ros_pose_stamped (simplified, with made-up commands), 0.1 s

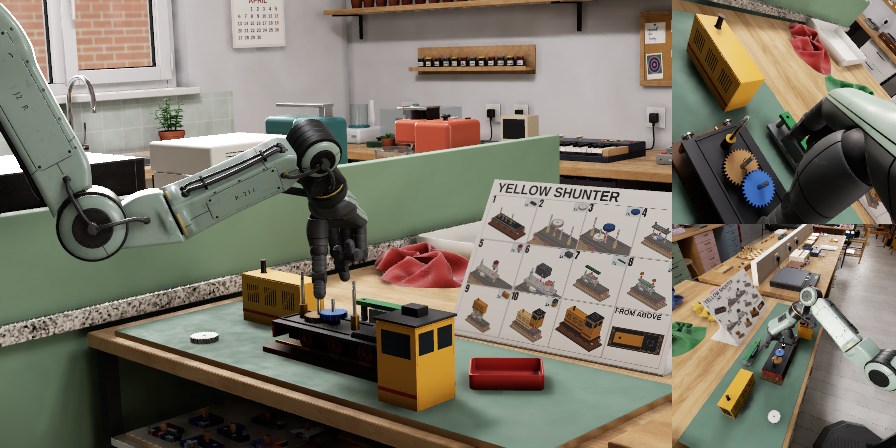R 563 -253 143, 0 0 -100, 95 32 0, 80, tips 19 -13 148, 20 120 150, 7 53 91, -13 48 80. Camera -829 -1331 532, 78 60 -17, 60 -80 -4
pose: {position: {x: 0.5635, y: -0.2528, z: 0.1433}, orientation: {x: 0.582, y: 0.814, z: -0.001, w: 0.002}}
gripper: {position: 0.0801}
thumb: {thumb_x: 0.0195, thumb_y: -0.0128, thumb_z: 0.1476}
index: {index_x: 0.0203, index_y: 0.1203, index_z: 0.1499}
middle: {middle_x: 0.0075, middle_y: 0.0527, middle_z: 0.0914}
ring: {ring_x: -0.0133, ring_y: 0.0483, ring_z: 0.0798}

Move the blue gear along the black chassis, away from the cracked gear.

pose: {position: {x: 0.5635, y: -0.2528, z: 0.1422}, orientation: {x: 0.581, y: 0.814, z: -0.001, w: 0.002}}
gripper: {position: 0.0768}
thumb: {thumb_x: 0.0195, thumb_y: -0.0099, thumb_z: 0.1485}
index: {index_x: 0.0192, index_y: 0.1179, index_z: 0.1500}
middle: {middle_x: 0.0079, middle_y: 0.0527, middle_z: 0.0902}
ring: {ring_x: -0.0133, ring_y: 0.0483, ring_z: 0.0799}
